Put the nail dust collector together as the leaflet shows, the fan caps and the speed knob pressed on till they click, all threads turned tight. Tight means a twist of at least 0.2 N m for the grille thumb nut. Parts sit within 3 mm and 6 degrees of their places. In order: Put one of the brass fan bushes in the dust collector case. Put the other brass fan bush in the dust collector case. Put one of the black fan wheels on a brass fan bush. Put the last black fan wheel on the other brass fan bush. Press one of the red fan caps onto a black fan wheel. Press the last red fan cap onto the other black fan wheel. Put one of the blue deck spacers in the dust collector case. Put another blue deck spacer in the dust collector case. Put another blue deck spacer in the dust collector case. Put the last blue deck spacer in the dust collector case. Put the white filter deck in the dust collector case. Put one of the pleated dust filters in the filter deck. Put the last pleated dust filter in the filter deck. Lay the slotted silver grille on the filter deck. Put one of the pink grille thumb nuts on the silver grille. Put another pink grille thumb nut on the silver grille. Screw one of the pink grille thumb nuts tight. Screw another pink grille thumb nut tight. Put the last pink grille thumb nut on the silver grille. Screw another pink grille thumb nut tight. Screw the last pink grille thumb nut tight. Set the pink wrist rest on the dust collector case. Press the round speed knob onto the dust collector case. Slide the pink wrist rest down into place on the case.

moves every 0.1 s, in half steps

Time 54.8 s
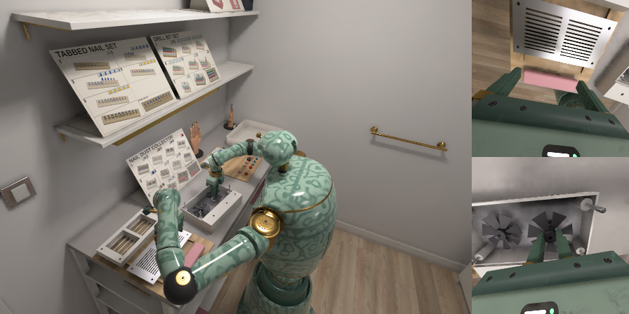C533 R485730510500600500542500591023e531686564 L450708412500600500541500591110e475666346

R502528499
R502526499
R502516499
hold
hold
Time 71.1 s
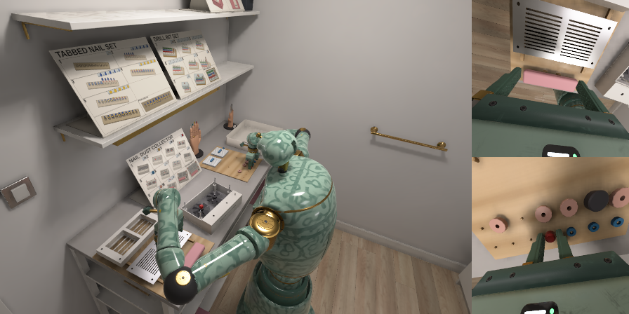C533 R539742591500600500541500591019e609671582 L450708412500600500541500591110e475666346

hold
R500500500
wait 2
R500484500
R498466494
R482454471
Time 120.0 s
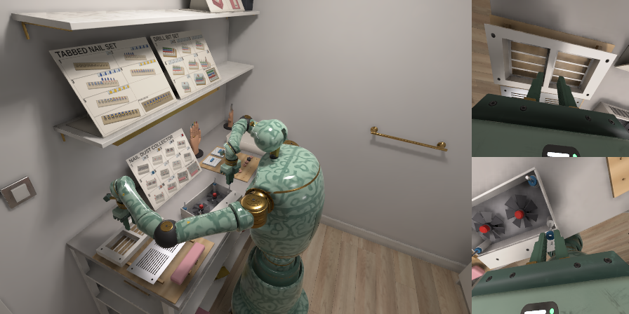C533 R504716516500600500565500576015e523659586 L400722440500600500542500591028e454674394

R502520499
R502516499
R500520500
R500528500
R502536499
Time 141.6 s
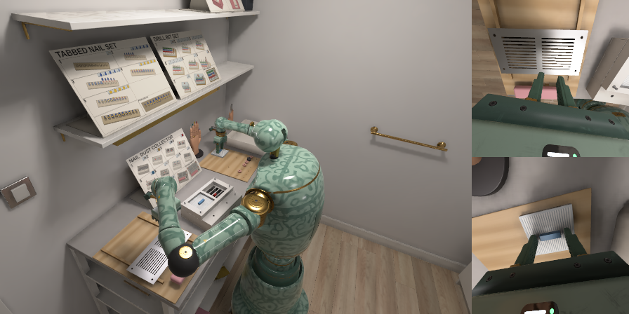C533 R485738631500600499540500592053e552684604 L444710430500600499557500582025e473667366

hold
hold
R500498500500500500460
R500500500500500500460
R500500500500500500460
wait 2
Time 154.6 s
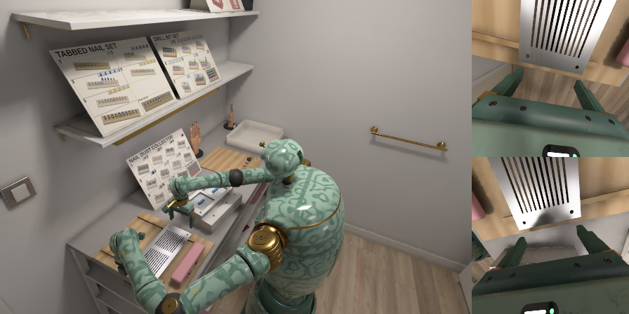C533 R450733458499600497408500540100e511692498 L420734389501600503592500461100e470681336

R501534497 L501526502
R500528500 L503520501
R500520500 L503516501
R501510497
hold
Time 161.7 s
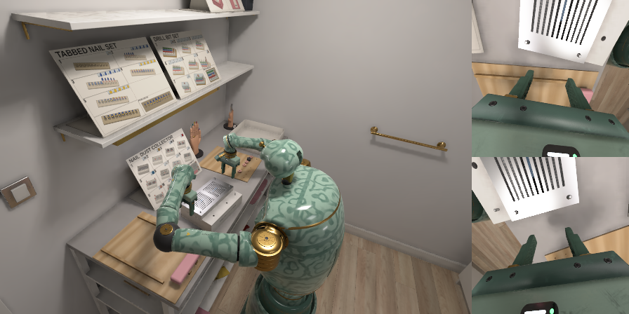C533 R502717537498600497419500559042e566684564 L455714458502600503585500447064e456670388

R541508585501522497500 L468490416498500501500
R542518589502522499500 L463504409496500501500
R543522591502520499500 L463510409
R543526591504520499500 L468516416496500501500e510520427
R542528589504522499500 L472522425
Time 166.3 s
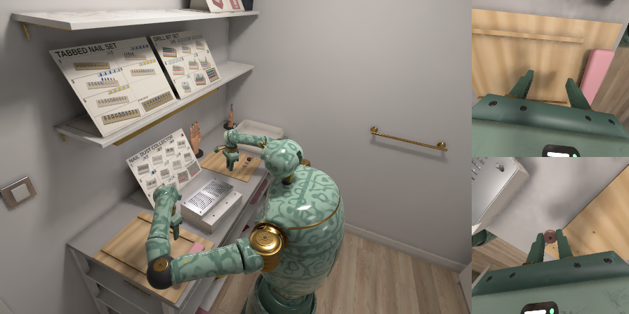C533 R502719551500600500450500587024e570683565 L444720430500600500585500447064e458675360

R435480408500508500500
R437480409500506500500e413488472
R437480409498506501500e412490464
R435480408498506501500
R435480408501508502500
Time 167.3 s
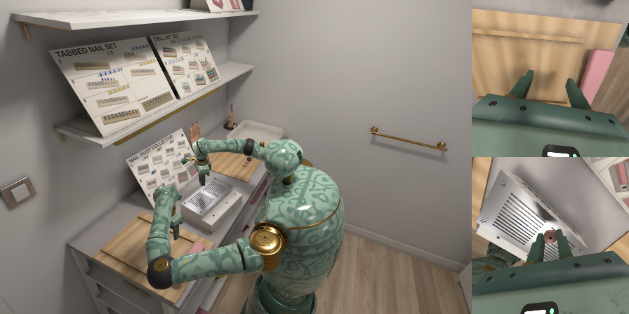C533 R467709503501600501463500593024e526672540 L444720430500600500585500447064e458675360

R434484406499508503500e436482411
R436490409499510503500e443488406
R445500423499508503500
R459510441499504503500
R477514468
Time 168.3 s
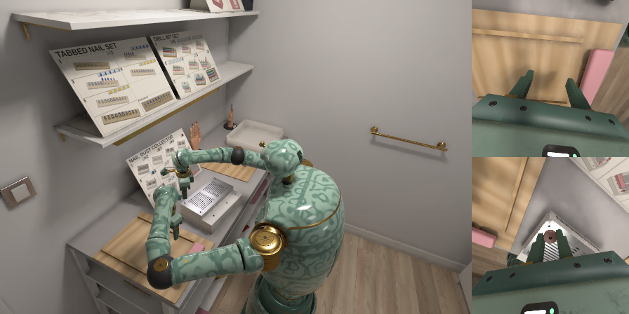C533 R451710480500600500470500595024e512670516 L444720430500600500585500447064e459675360

hold
R502500499
R502510499
R501520497
R501526497
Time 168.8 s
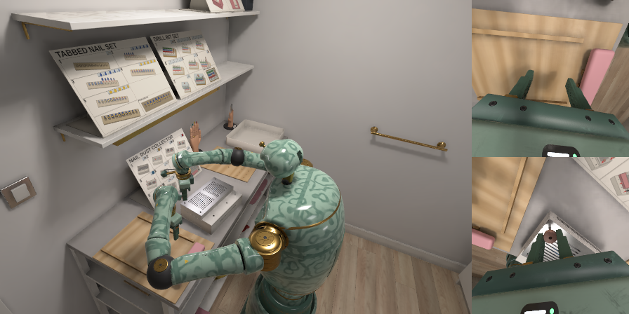C533 R451713479500600500470500595024e512672516 L444720430500600500585500447064e459675360

R500526496
R501524497
R502518499
R501514502
R500512500
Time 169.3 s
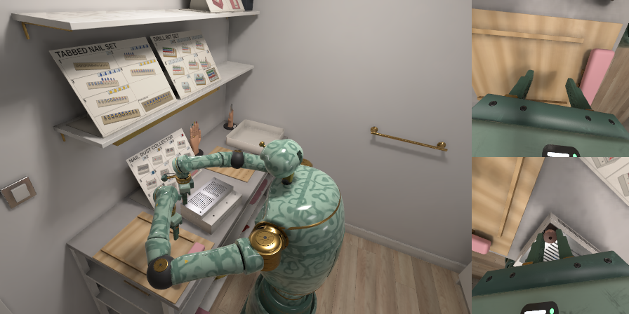C533 R451719479500600500469500595024e512676516 L444720430500600500585500447064e459675360

R502508499
hold
hold
R502498499500500500512
hold
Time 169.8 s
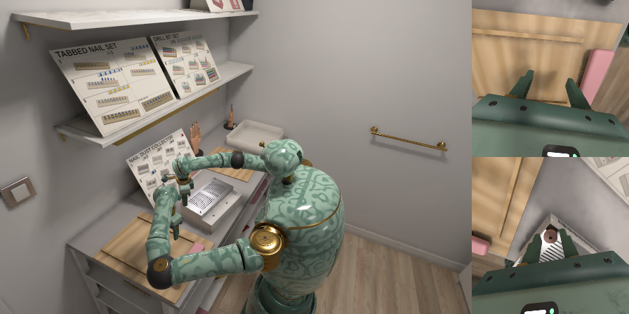C533 R451719479500600500469500595036e512677516 L444720430500600500585500447064e459675360

R502498499
hold
R502496499
R502482499
R504462500
R518438508
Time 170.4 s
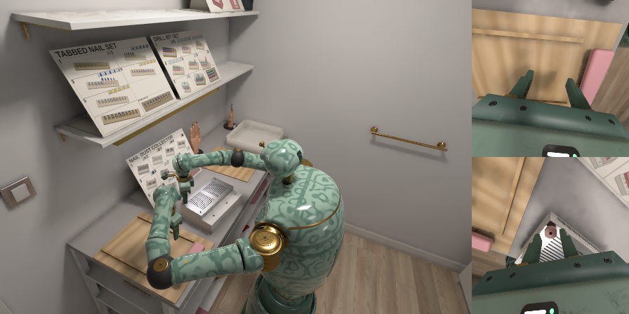C533 R451715479500600500470500595036e512674516 L444720430500600500585500447064e459675360

R537426517500498500500
R564450537
R584484554499498498500e550498592
R585510572499498498500
R577516583499498498500
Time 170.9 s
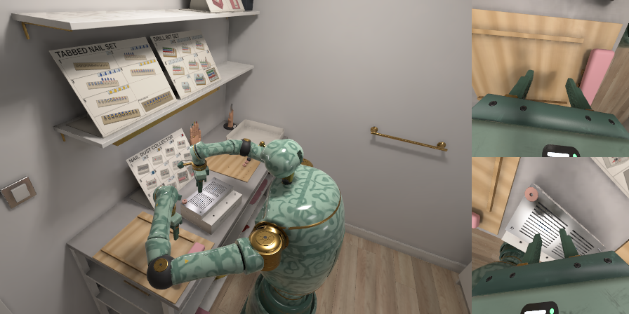C533 R469707492499600500468499595036e522669535 L444720430500600500585500447064e459675360

R568518589
R564518595499498498500e573522574
R560520596e576526566
R558520597501498497500e580524559
R558518597501498497500e583520551
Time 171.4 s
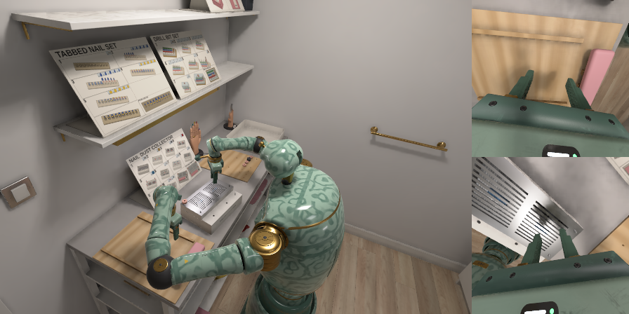C533 R485712517499600500466500594036e542675554 L444720430500600500585500447064e458675360

R559520599e585520546
R557520600e585520539
R555520599502498499500
R557518598
R558518597500498500500
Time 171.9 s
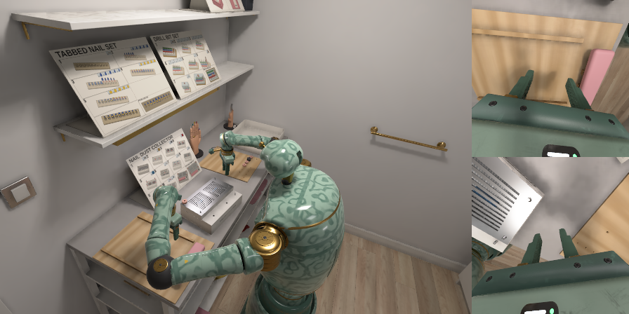C533 R500717544499600500465500594036e565680564 L444720430500600501585500447064e458675360

R557518598
R554518597501498497500
R554518597
R557518598502498499500
R557518598
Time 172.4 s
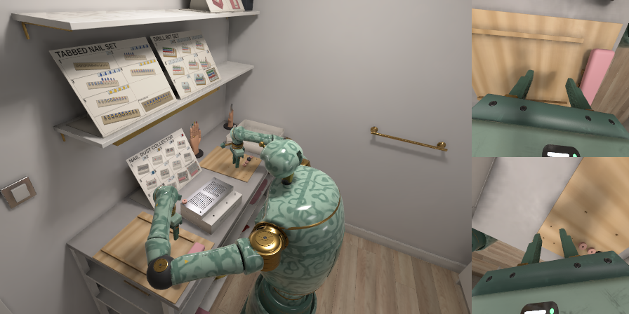C533 R514722570500600500463500593036e584681567 L444720430500600500585500447064e458675360

R556520596500498500500
R554522597500498500500
R552526593
R543530575503498501500
R534532558
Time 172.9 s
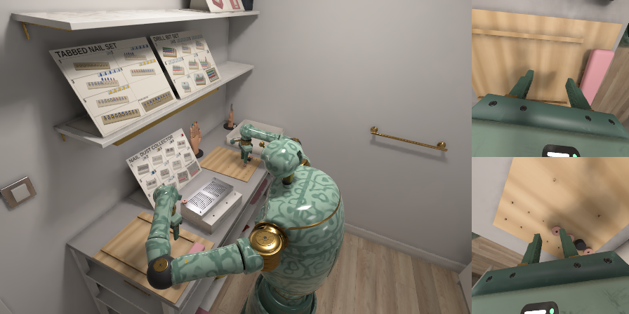C533 R527730593500600499461500592036e594681567 L444720430500600500585500447064e458675360

R519526531
R506518510
hold
R499502498
hold
hold
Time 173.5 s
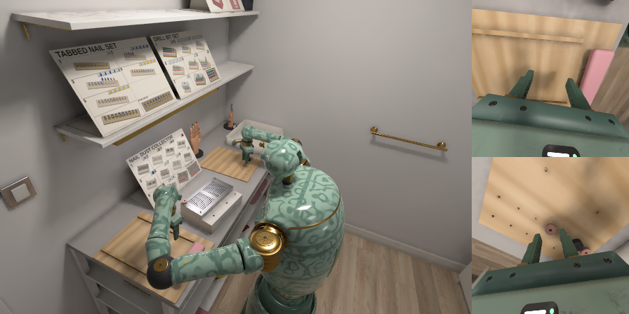C533 R529733596500600500461500592036e595681566 L444720430500600500585500447064e458675360

R499512498
R500524500
R500528500
R500526500e497516497
R499524498
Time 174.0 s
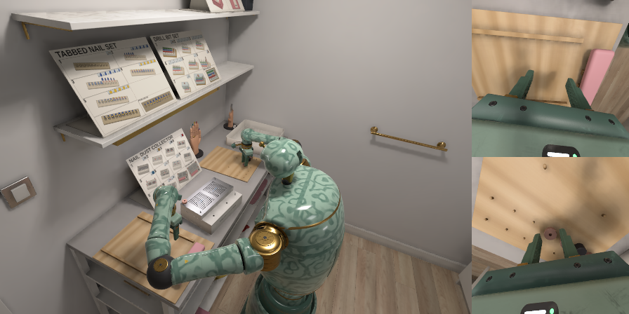C533 R528738596500600500461500592036e595684566 L444720430500600500585500447064e459675360

R502518499
R502510499
hold
hold
R500498500500500500464
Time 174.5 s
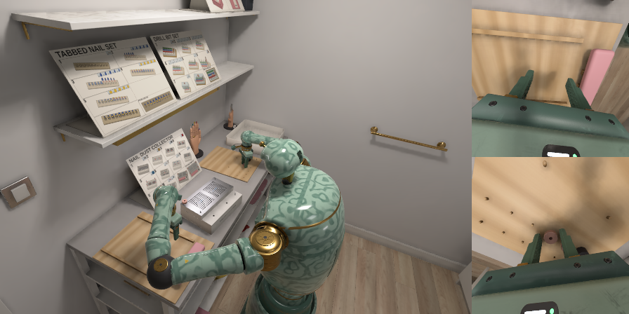C533 R528741596500600500461500592036e595685566 L444720430500600500585500447064e459675360

hold
hold
hold
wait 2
R502482499
R500462496
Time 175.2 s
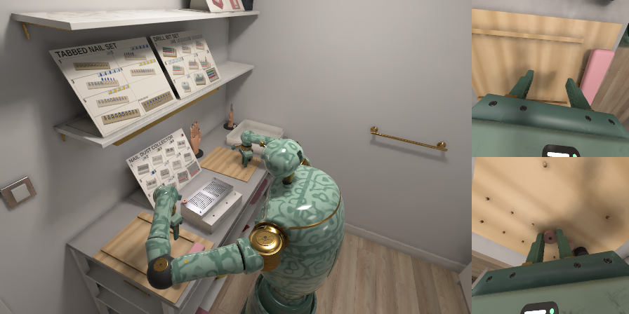C533 R528740596500600500461500592025e595685566 L444720430500600500585500447064e459675360

R492438480
R483426457
R473434433499502498500
R463448414
R459464402497502499500
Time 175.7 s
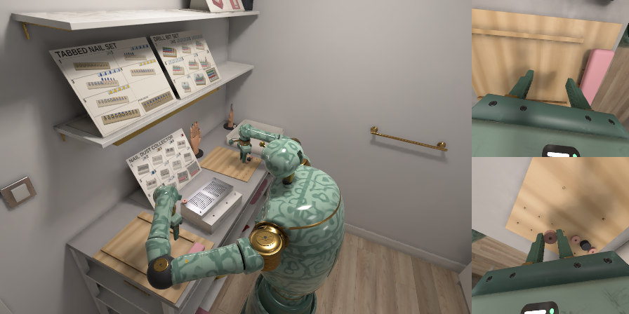C533 R523724583500600501462499593025e593681567 L444720430500600500585500447064e459675360

R456472397498502501500
R456478397498502501500
R456482397499502498500
R456484395499502498500
R456484395498502501500
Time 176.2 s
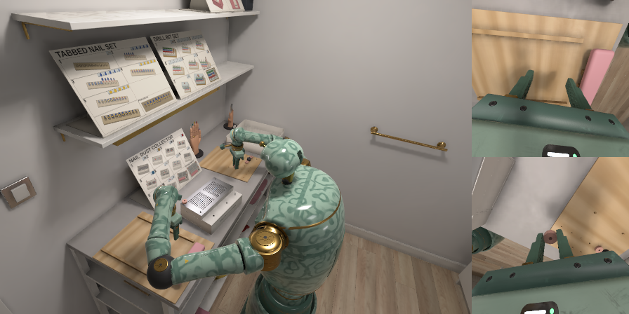C533 R512719559500600501464499593025e580680567 L444720430500600500585500447064e459675360

R456484395498502501500
R456484397
R457482399498502501500
R456482397e415490476
R457482399498502501500e413490470
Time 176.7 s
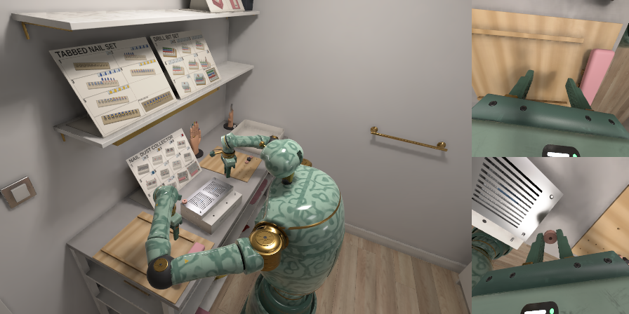C533 R499714528500600500466500594025e560678563 L444720430500600500585500447064e459675360

R457484399e412484464
R456482397500502500500e412480458
R456482397
R456482397498502501500
R455484399
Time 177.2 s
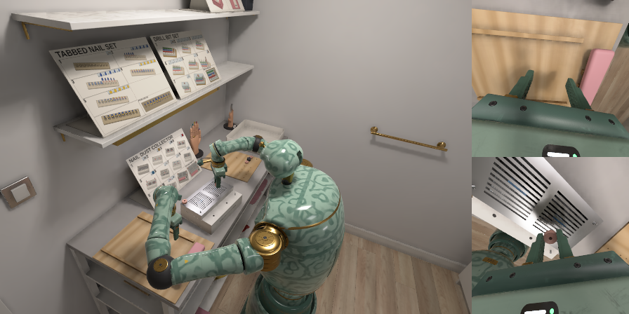C533 R489710504501600501468499595025e537672551 L444720430500600500585500447064e458675360

R455484399499502503500e427484432
R456484397499502503500e428488423
R456486397499502503500e436488420
R458494401498504501500e440490416
R463502414e455500425
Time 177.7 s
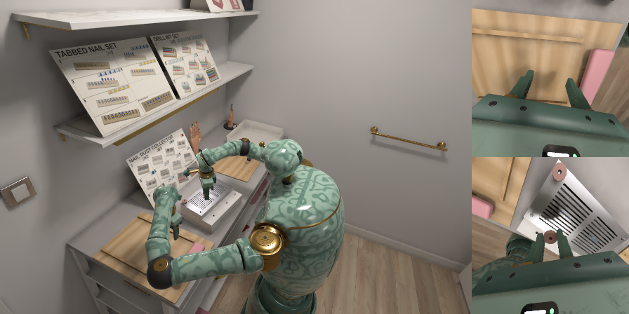C533 R476707475501600501470500595025e519667530 L444720430500600500585500447064e459675360

R471512434
R484516465499500503500
R496516489
hold
hold
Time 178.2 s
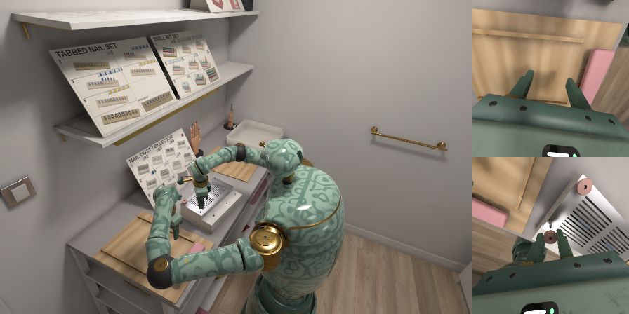C533 R472710465500600500471500596025e514669522 L444720430500600500585500447064e459675360

hold
hold
R500510500
R500522500
R499530498
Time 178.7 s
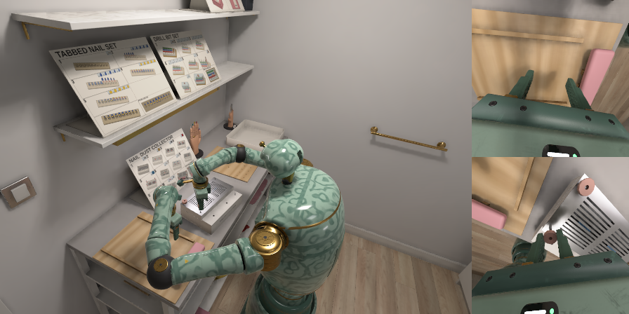C533 R472713465500600500471500596025e514671522 L444720430500600500585500447064e459675360

R499530498
R500524500
R500516500
R502512499
R502512499
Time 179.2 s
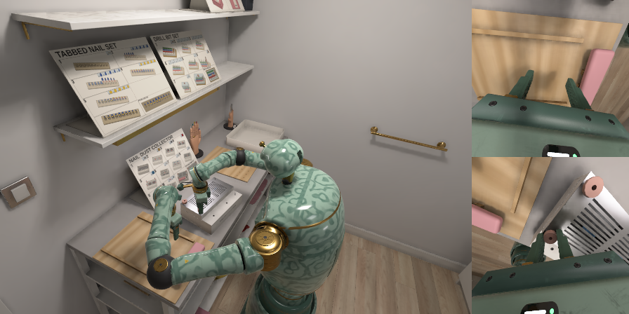C533 R471719465500600500471500596025e515676522 L444720430500600500585500447064e459675360

hold
R502502499
hold
hold
R502500499500500500511
hold
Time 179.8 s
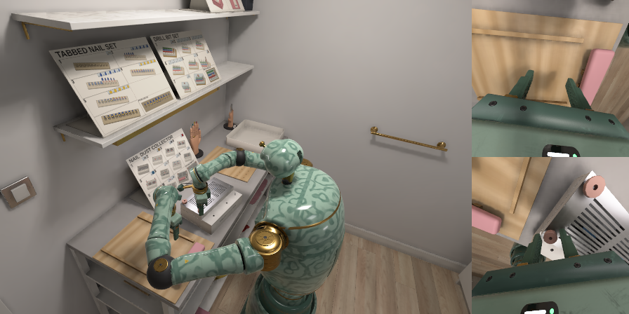C533 R472719465500600500471500596036e515676522 L444720430500600500585500447064e459675360

hold
R500498500
R500490500
R502474499e497488499
R504450505500494500500
R509424516500486500500
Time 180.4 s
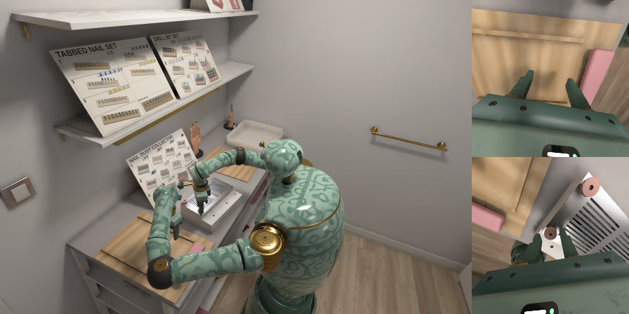C533 R472716465500600500470500596036e514673523 L444720430500600500585500447064e459675360

R516418535500478500500
R527430556500474500500
R534454575500470500500e537484560
R540478589500466500500e545506568
R543500597501466497500e556510575
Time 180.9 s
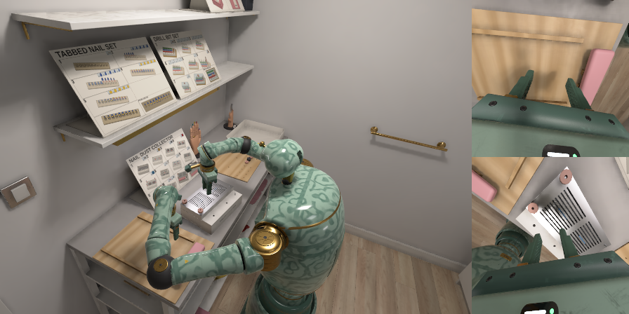C533 R479699481499600500447500585036e522665536 L444720430500600501585500447064e459675360

R544512599501468497500e565512575
R544520599502470499500e570520571
R545524601502472499500e577518568
R545524601501472497500
R547524600501472497500
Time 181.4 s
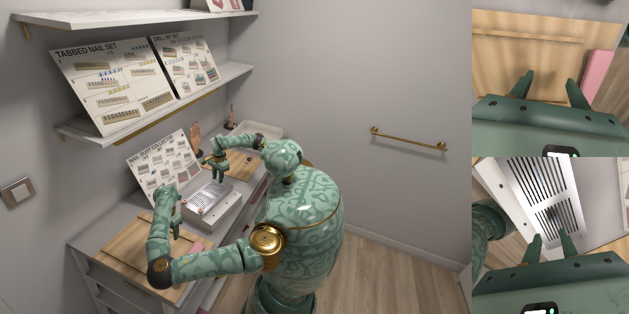C533 R490704508500600500426500567036e541670554 L444720430500600500585500447064e458675360

R546524598500472500500e586522547
R545524601500472500500
R544524599502472499500
R546524598502472499500
R546524598502472499500
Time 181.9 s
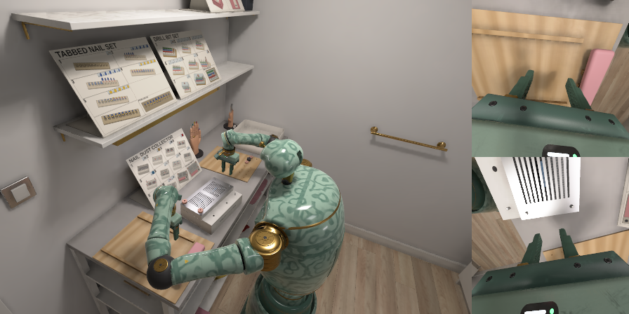C533 R501710534499600499411500545036e564677564 L444720430500600500585500447064e459675360

R544524599502472499500
R544524599502472499500e568526507
R544522599502472499500e564524504
R544522599502472499500e556520501
R544522599502472499500
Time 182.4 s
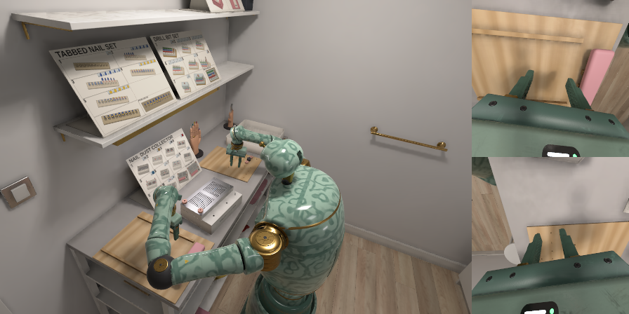C533 R513717560500600500402500521036e582683567 L444720430500600500585500447064e459675360

R544524599502472499500
R543522597500472500500
R543522597501472502500
R543524597503470501500
R542526593502468499500
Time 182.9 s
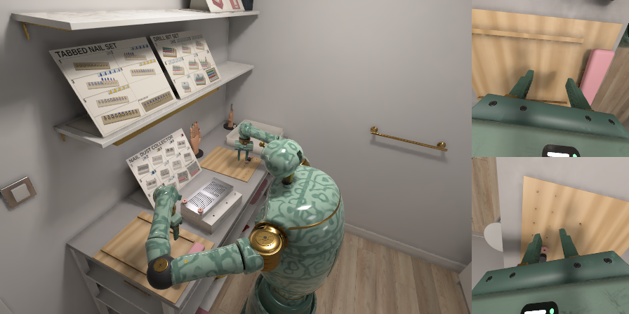C533 R524723586500600499400500495036e592686566 L444720430500600500585500447064e459675360

R538530588502466499500
R531532576503470501500
R526534559503476501500
R517530536502484499500e493524494
R506522515502492499500
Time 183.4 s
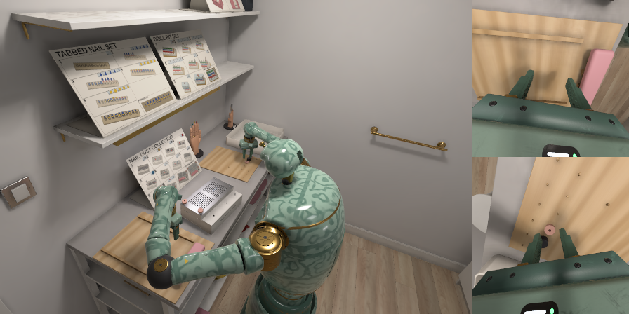C533 R532731604500600499404500471036e591690565 L444720430500600500585500447064e459675360

R499512503
R497504499
hold
hold
hold
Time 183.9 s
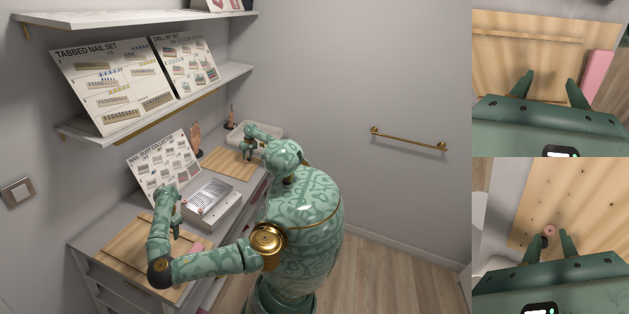C533 R532733605500600500405500470036e591692564 L444720430500600500585500447064e458675360

R502510499
R502524499
R500530500
R501526502
R502522499
